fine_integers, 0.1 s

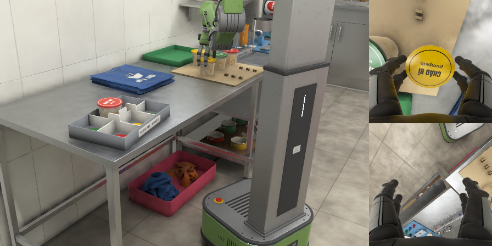R 297 -510 209, 0 0 -100, 40 91 0, 126, tips 18 -74 147, 18 74 147, -18 74 147, -18 -74 147. L 456 -10 84, 0 0 -100, -49 87 0, 98, tips 19 57 147, 18 -57 147, -18 -57 147, -18 57 147. Base. Camera -1074 1273 610, 73 -55 -40, -59 -81 2
29652,-51049,20922,-6491,-30733,20,12610,1842,-7384,14667,1842,7367,14672,-1842,7367,14672,-1842,-7366,14673,45605,-1039,8373,7880,-30393,-43,9783,1869,5718,14684,1842,-5665,14672,-1842,-5675,14667,-1842,5694,14680,0,0,0

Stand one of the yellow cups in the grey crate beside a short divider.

29643,-51038,20920,-6490,-30724,25,12610,1842,-7381,14668,1842,7362,14674,-1842,7362,14675,-1842,-7362,14674,45604,-1044,8399,7867,-30408,-29,9463,1869,5418,14684,1842,-5465,14672,-1842,-5375,14667,-1842,5494,14680,-3,-3,2
